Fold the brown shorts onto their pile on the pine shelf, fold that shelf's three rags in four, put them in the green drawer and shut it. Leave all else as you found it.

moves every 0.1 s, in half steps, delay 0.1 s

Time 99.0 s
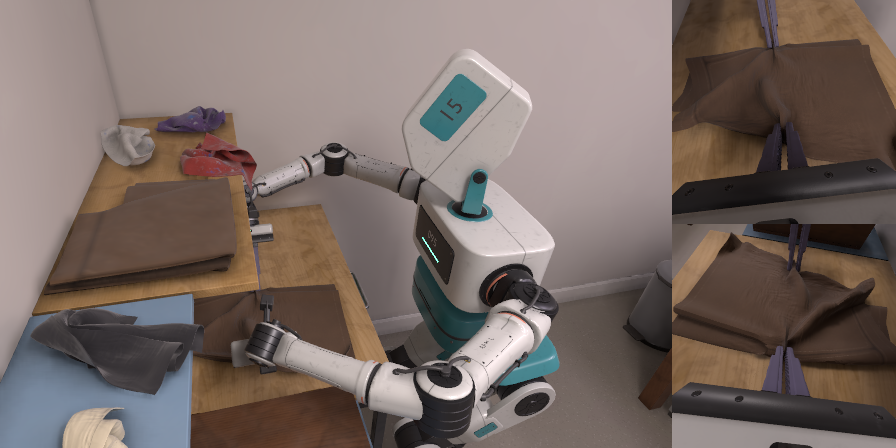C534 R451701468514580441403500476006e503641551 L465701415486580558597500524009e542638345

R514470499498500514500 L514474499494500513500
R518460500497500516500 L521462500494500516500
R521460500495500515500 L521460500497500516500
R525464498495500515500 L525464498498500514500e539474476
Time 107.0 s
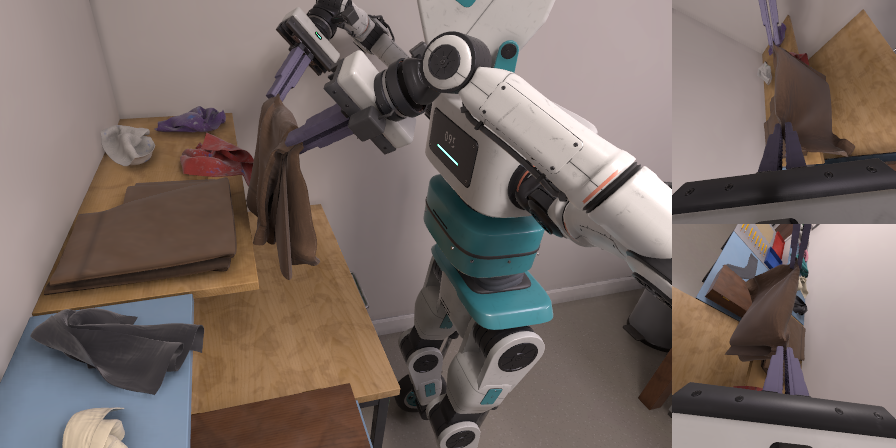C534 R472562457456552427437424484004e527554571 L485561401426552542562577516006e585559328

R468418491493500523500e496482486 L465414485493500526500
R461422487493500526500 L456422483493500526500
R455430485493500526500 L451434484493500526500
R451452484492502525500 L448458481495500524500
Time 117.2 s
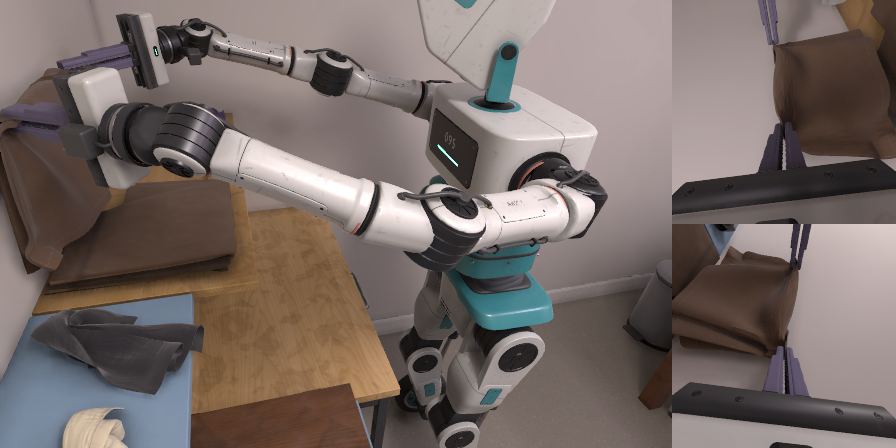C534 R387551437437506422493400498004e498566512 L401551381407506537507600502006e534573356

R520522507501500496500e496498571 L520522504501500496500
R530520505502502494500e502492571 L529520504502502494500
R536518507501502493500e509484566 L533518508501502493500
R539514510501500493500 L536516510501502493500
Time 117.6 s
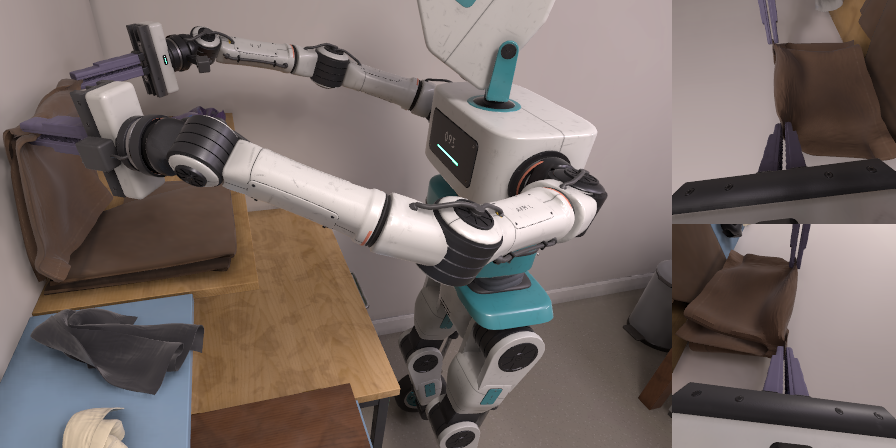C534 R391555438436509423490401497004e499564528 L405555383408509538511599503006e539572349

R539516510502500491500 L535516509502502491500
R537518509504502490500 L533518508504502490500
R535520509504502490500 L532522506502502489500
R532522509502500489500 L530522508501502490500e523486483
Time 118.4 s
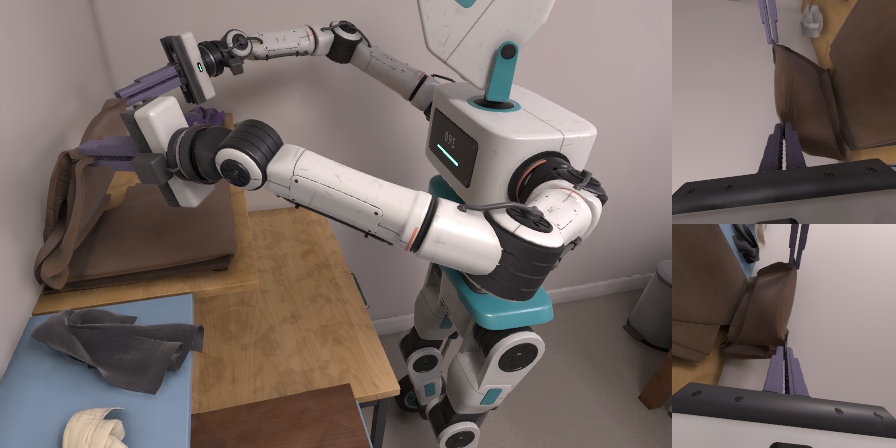C534 R406565443437521425475403495004e508553541 L419565386411521540526596506006e550568340

R511510502 L511510502
hold
hold
hold
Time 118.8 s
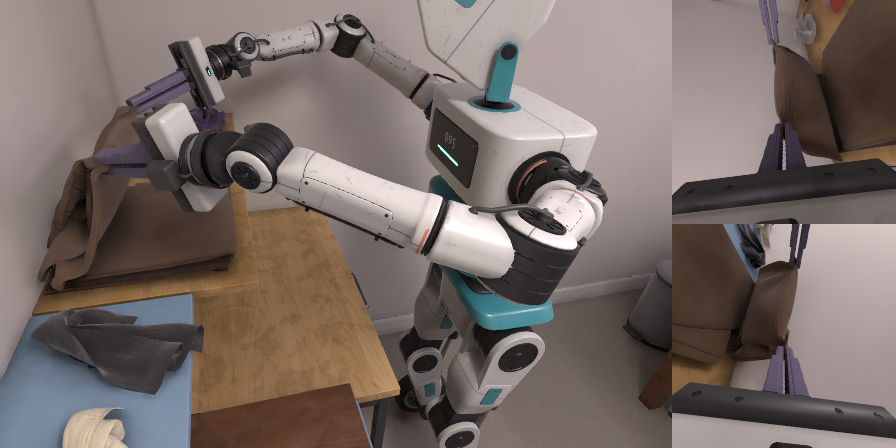C534 R409567443437523426472404494004e508551542 L421567387412523541528596507006e551568339

L500500500498500499500
hold
R500498500
hold
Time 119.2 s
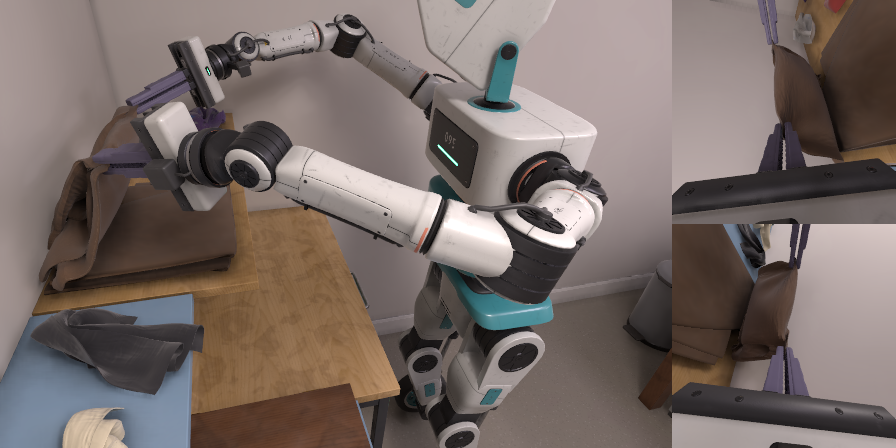C534 R409567443437523426472404494004e508551542 L421567387412524541529596506006e551568340

hold
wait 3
Re495510503
hold
R500500500e491522508
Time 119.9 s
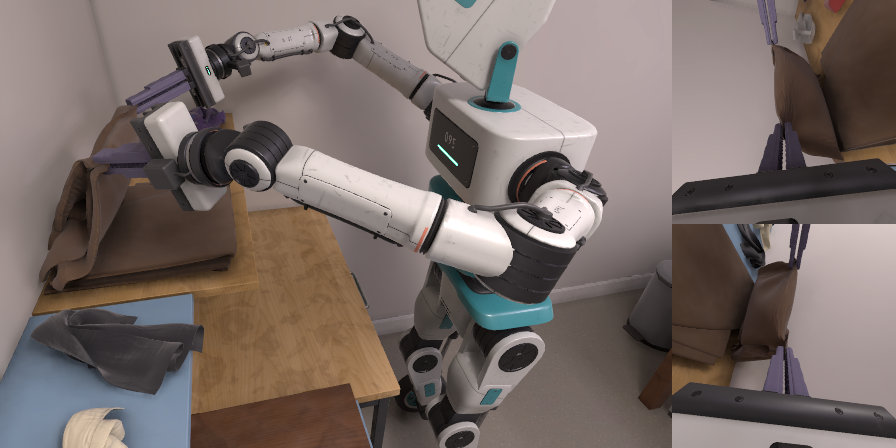C534 R409567443437523426472404494004e508552542 L421567387412524541529596506006e551568340

R500500500500498500500e489528509
Re489530509
Re491528508
Re489530506
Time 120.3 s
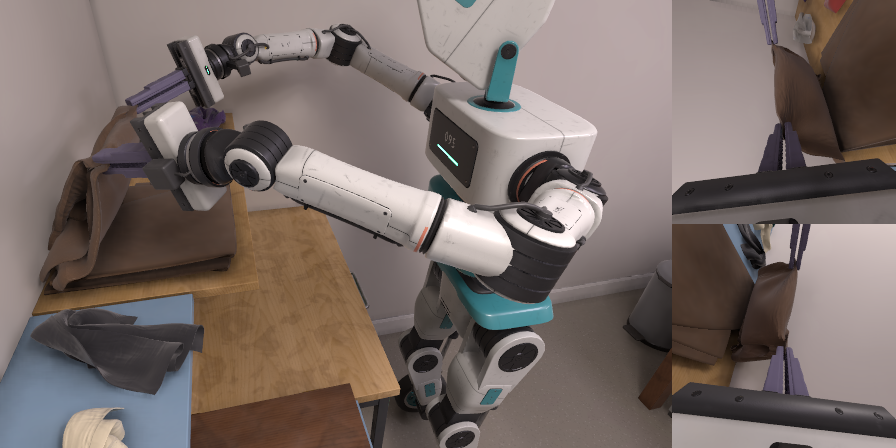C534 R409567443438523425472404494004e506559544 L421567387412524541529596506006e551568340

Re489534506
Re489536504
Re487536499
Re489540501
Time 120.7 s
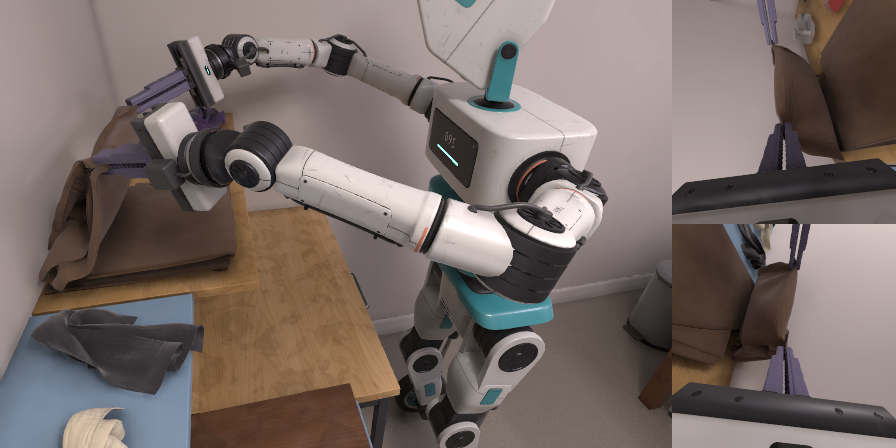C534 R409567443438523425472404494004e504564545 L421567387412524541529596506006e551568340

Re487542497
Re488542495
Re490542494
Re488546487
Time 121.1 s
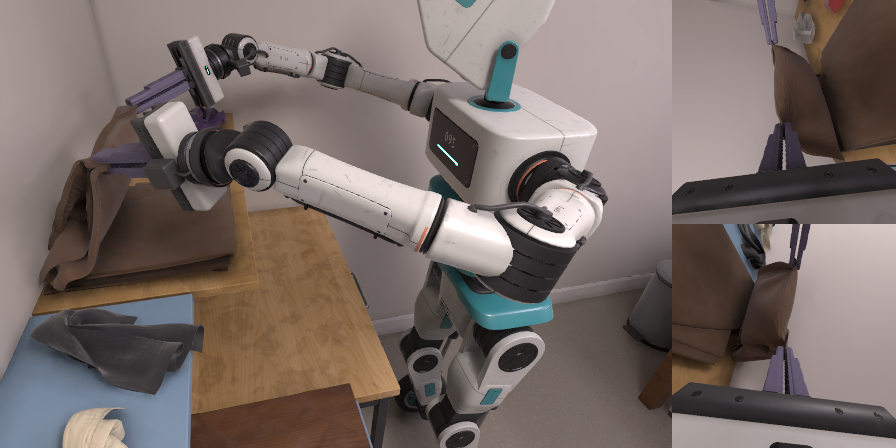C534 R409567443438523425472404494004e501576544 L421567387412524541529596506006e551568340

Re491542486
R511508502500502497500e494536495 L510508501501500498500
R526516507501502493500e502524513 L524518505502500494500
R535522509501502493500e509514526 L533524508501502493500
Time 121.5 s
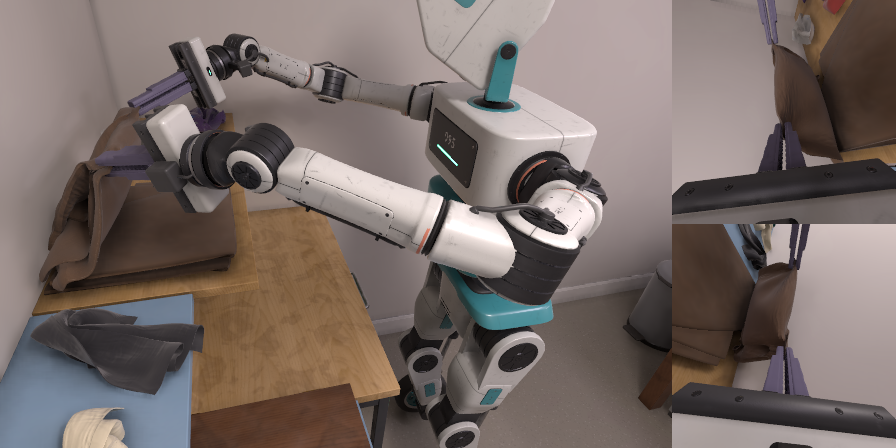C534 R411569443438525426469405494004e500583544 L423569387412525541531595507006e553568338

R536524510501500493500 L535526509502502491500
R533528508502500491500 L532528509501502490500
R533530508502500491500 L532528509501502490500
R533528508502500491500 L532528509502502491500
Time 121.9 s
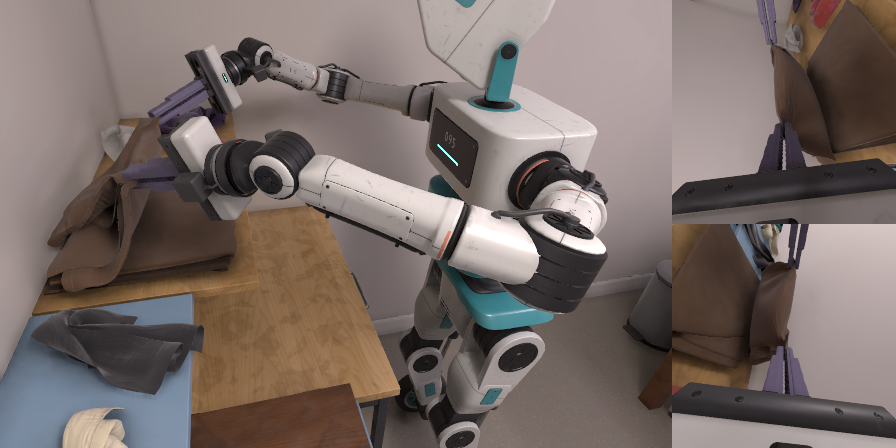C534 R419575445439529427464407493004e502585550 L430575389415531542537593507006e558568335

R533528508502500491500 L532528509502502491500
R532528506502500491500 L530530508502500491500
R530530508502500491500 L530530508501500493500
R530530508501500493500 L530530508501500493500
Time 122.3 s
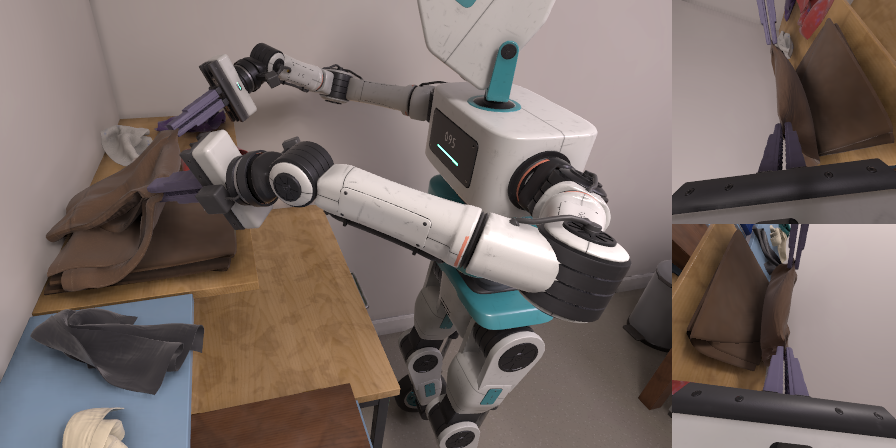C534 R426581447441534427458410492004e504587554 L437582391417535543542590508006e562568333

R530532508501500493500 L529530506501500493500
R530532508502500491500 L529530506501500493500
R529530509502500491500 L530532508502500491500
R530530508501500493500 L530530508502502491500
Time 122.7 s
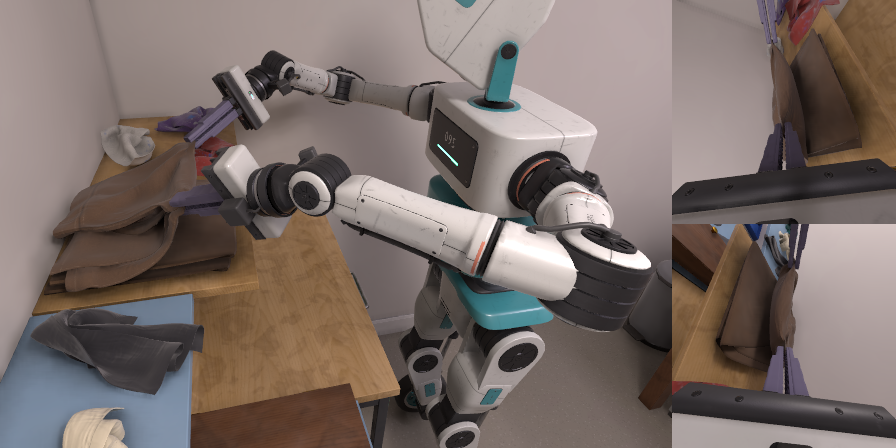C534 R432588449442538428453412491004e507589558 L444589392419539543547588510006e566569331

R530532508501500493500 L529528509501502493500
R532530506502498491500 L530530508501500493500
R532530509502498491500 L532530509501500493500
R532530509501500493500 L532528509502500491500e519498493
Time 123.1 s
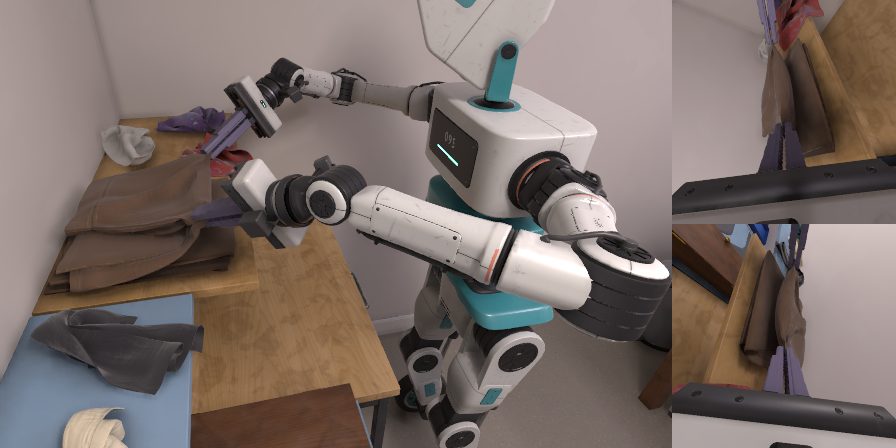C534 R439595450445542428448415490004e509591562 L450595394421543544552585510006e570570329

R532528509501500493500 L530526508501500493500
R523518504 L522518506501502496500
R510508501
R502502501501500498500 L502502501
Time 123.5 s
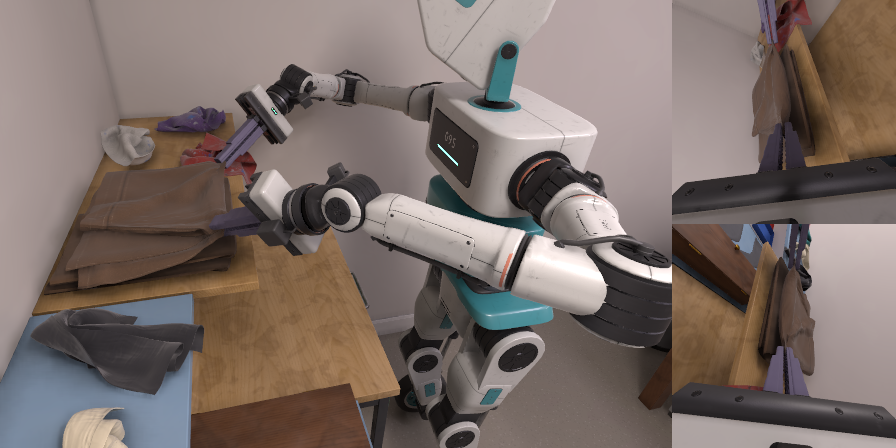C534 R444599452446544428446417490004e511592565 L455599395423545545555583511006e572571328

hold
hold
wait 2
R500500500
R500500500500500500510 L500500500500498500510
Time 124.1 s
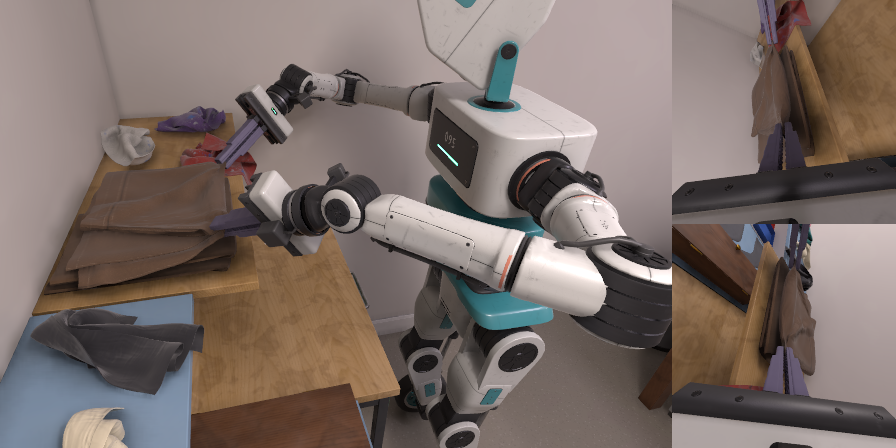C534 R444599452446545428445417489004e511592565 L455599395423545545555583511006e572571328

R502500501500500500505 L500500500500498500504
R502500501500500500513 L503498500500500500512
R502498501
R502498501500500500518 L503498500500500500516
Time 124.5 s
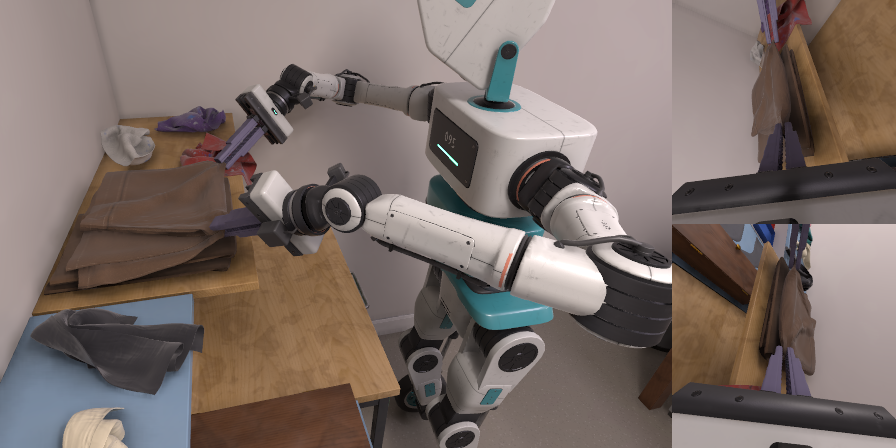C534 R444599452446545428445417489008e511592565 L455599395423545544555583511011e573570328

R503498503 L501498498
R512494505 L511494499500500500516
R539476510 L541478499
R558458513501500498507 L562462498498498499503
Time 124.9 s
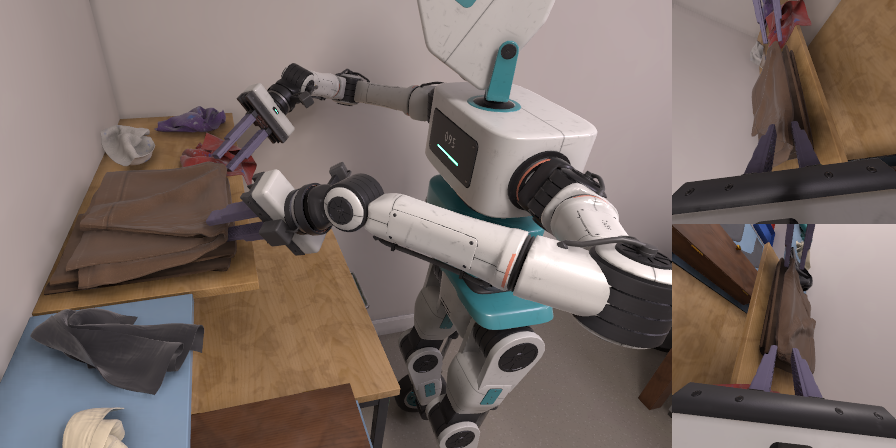C534 R446598453446545428445417489026e513591567 L457598395423545544555583511029e576571327

R544454514505504497500 L548458499495494496500
R517460514510508495505 L520460501494490492504
R498466517515512492500 L503462505491486486500
R493468523518516492505 L498460509489482485503e472440526
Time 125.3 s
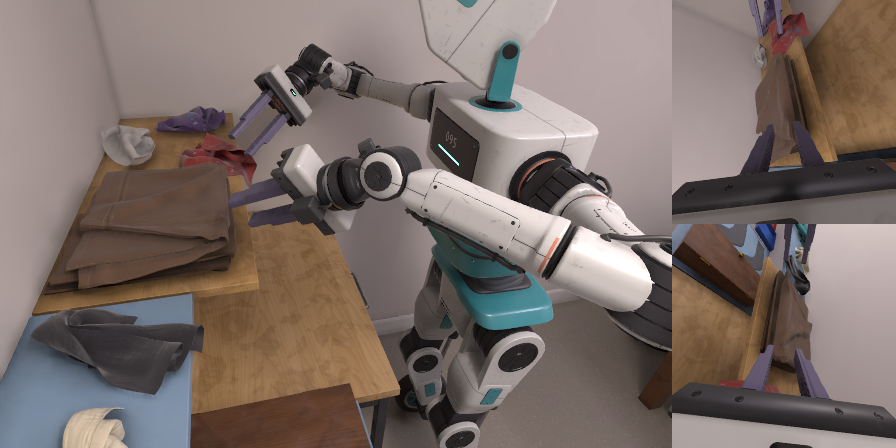C534 R453589456445550433443419487038e512584566 L466589395422550538558581511036e578566327

R492466527519516493500 L497458513488480487500
R488468532521516491506 L497458519486480485504
R483470535521518491500 L496458526486480485500
R480472538521518491505e494450473 L495458533489480485504
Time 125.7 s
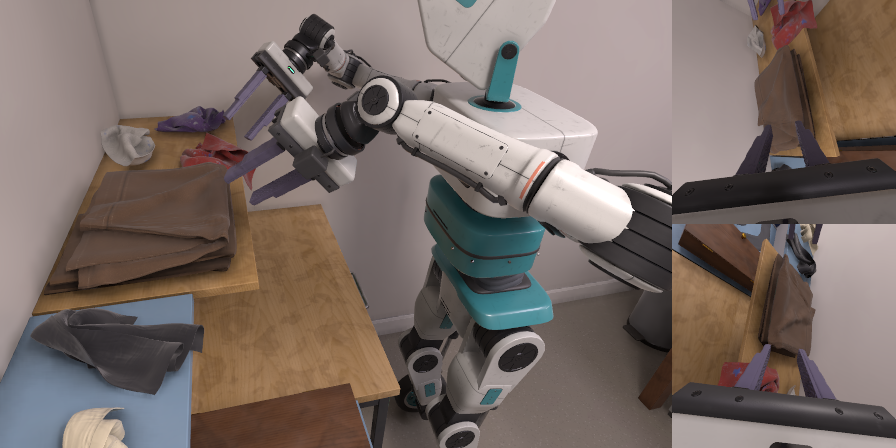C534 R451581462441562449436425483049e509574559 L465580398424562521565575513043e570551336

R478472544519516490500 L493456539488480487500
R472472547518516492506 L493454544488480487503
R465476549519518493500 L491454553488480487500
R465478544518516494500 L494460550489484488500
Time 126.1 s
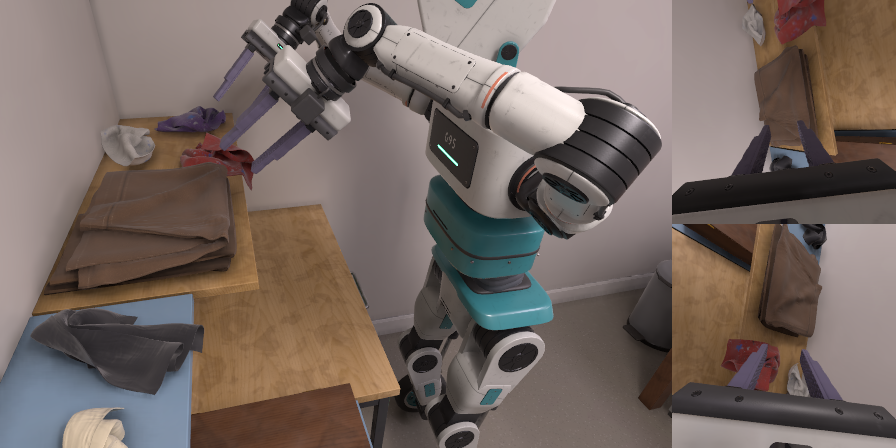C534 R446575472440573466428433482060e508565554 L464570407429571504570569517050e560536354

R479488527510508495500 L496478529
L499494507498498499500
hold
hold
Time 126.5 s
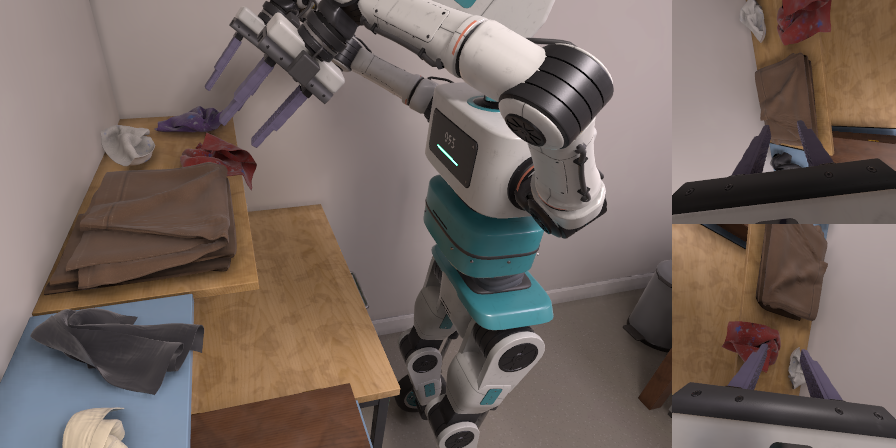C534 R442573477441577474425436481060e507563552 L463566413433574497572567518050e557533360

hold
hold
R498502499
hold
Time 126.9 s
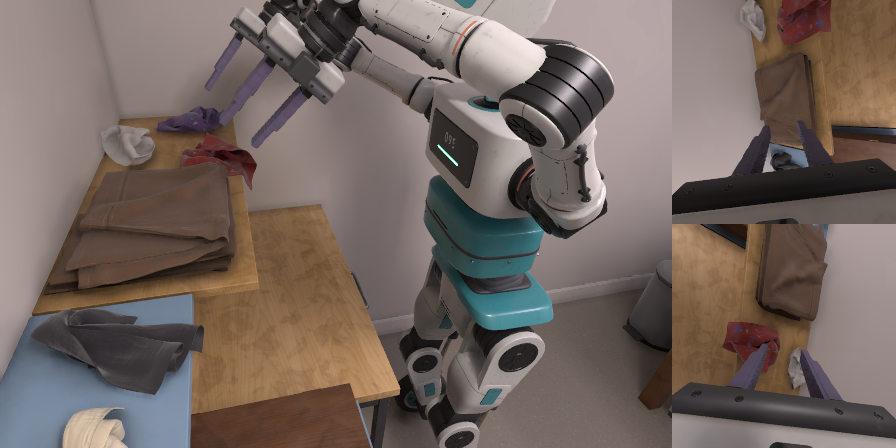C534 R442573477441576474426436481060e507563552 L463566413433574497572567518050e558533360

hold
hold
R499500504500506500500 L501504517506508505500
R498502511498514499497 L504508532512518510497e512512471
R499502510498516496500 L504510535515520513500
